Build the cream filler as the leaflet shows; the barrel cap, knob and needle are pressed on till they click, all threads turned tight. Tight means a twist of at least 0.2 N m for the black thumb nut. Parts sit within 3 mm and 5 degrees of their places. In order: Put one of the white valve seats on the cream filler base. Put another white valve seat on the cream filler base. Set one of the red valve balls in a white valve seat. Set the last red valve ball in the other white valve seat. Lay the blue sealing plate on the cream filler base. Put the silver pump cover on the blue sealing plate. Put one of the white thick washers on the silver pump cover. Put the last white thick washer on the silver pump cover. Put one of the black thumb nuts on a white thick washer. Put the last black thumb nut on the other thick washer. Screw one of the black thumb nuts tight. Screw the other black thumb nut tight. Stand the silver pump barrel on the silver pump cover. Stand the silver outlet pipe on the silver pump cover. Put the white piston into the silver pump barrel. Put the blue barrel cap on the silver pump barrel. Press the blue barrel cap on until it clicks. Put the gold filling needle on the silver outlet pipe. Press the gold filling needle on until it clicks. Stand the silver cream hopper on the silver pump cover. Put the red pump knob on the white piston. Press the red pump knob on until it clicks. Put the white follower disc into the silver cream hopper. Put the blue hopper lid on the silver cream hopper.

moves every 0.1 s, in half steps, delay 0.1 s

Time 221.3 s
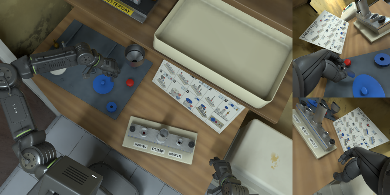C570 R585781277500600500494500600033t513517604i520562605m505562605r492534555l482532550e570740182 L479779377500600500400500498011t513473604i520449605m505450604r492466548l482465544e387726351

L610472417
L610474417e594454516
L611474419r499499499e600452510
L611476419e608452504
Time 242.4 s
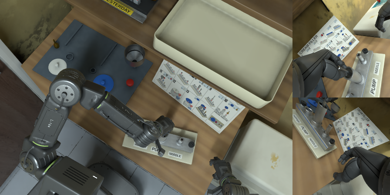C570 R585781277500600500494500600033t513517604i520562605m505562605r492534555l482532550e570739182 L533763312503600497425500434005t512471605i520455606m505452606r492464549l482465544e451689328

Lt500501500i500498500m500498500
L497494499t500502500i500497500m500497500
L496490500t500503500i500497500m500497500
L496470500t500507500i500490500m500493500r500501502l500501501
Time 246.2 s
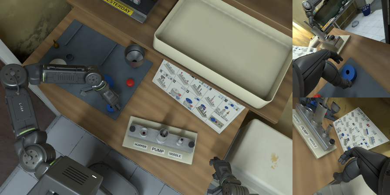C570 R585781277500600500494500600033t513517604i520562605m505562605r492534555l482532550e570740182 L474799350500600499422500563061t513498605i520423606m505424605r492466555l482467550e388736353

hold
L498514501502502499500i500498500m500501500
L498526501t500495500i499501500m500503500r500500499l501500499
L500536500t500499499i500500499m500502500r499500500l501500500
L500534500t500496499i500505499m500504500
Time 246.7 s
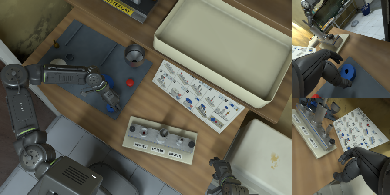C570 R585781277500600500494500600033t513517604i520562605m505562605r492534555l482532550e570740182 L475803351500600500423500563058t513495605i520424606m505426605r492466555l482467549e389737353

L500524500t500493500i500510500m500508500r500500501
L497514499t500494500i500512500m500511500
Lt500495500i500505500m500505500
Lt500496500i500504500m500504500
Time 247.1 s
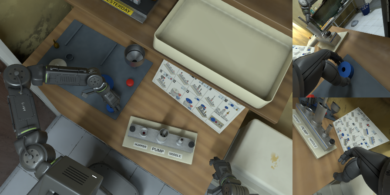C570 R585781277500600500494500600033t513517604i520562605m505562605r492534555l482532550e570740182 L475806351500600500423500563043t513490604i520434605m505434605r492466556l482467550e390738354

Lt500495500i500502500m500501500
Lt501489499i499506499m500505499r500500498l500500498
Lt501482497i499508499m500508498
Li499508499r500500497
L503486496t501481497i499510499m500510498l501500498
L508460494r500500498e507478501
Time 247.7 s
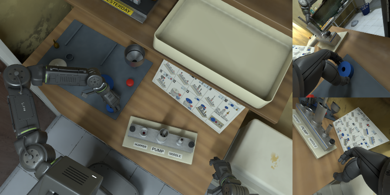C570 R585781277500600500494500600033t513517604i520562605m505562605r492534555l482532550e570740182 L475806351500600500423500563040t513488604i520435605m505435605r492467553l482467548e390738354

L526432482r500500498l501500498
L551414464i499510498r500500498l500500498
L572406448
L584404440r500500498l500500498
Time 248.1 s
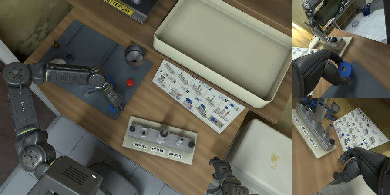C570 R585781277500600500494500600033t513517604i520562605m505562605r492534555l482532550e570740182 L482793346500600500423500563039t512488604i520436605m505436605r492467551l482467545e394732355

L588404436e575440510
L587402434
L586400436r500499499l500499499
L586400441
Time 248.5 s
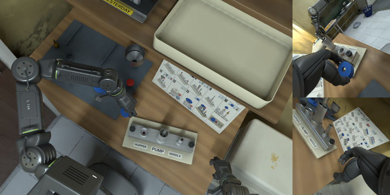C570 R585781277500600500494500600033t513517604i520562605m505562605r492534555l482532550e570740182 L497777336500600500423500563039t512488604i520436605m505436605r492467549l482467544e407722356

L588400444e590438486
L593404444e594442482
L596408443t502481497r499499499l500499499e600444475
L599414439
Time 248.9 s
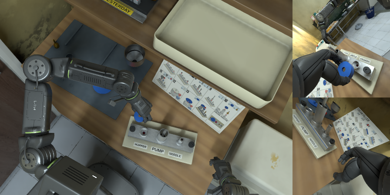C570 R585781277500600500494500600033t513517604i520562605m505562605r492534555l482532550e570739182 L513761327499600500423499564039t512488604i520436605m505436605r492466548l482466543e423712353

L601422433
L600430427e606462456
L584456433r500499499
L557488450
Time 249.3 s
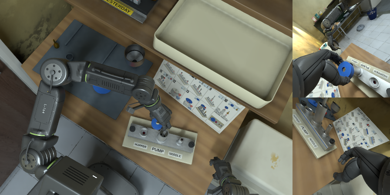C570 R585781277500600500494500600033t513517604i520562605m505562605r492534555l482532550e570740182 L530749316499600500423499564039t513488604i520436605m505436605r491465547l482465543e440706346

L530512471
hold
hold
hold
